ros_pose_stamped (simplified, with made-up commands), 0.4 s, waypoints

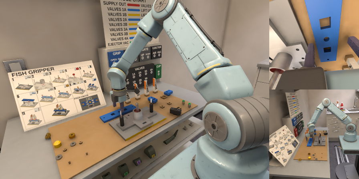R 536 37 47, -1 0 -100, 100 0 -1, 71. Base. Camera -29 343 410, 76 -53 -37, -59 -80 -6
pose: {position: {x: 0.5364, y: 0.0367, z: 0.0466}, orientation: {x: -0.707, y: -0.707, z: 0.003, w: 0.003}}
gripper: {position: 0.0715}
base: {forward: 0.0000, left: 0.0000, turn_left: 0.000}

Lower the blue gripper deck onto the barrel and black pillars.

pose: {position: {x: 0.5388, y: 0.0370, z: 0.0210}, orientation: {x: -0.707, y: -0.707, z: 0.003, w: 0.003}}
